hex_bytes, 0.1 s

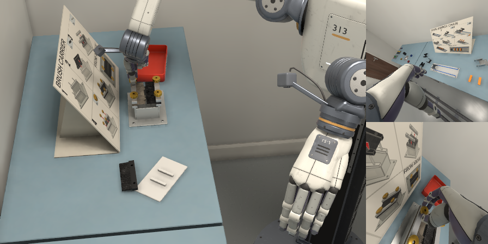R -168 1038 1376, 0 100 0, -11 0 99, 18, tips 15 29 125, 24 62 125, 6 62 125, -10 43 56, -22 42 51. L 192 713 596, 0 100 0, 52 0 85, 96, tips 15 12 123, 21 -106 124, 4 -106 125, -13 -107 122, -28 -104 102. Camera 1998, -1 66 75, 100 1 0

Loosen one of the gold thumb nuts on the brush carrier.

8008008007FA7FC874C477FD7E18017FF81880080081B801800800800800800800800800800800800800000800800800800800800800800800800800800800800800
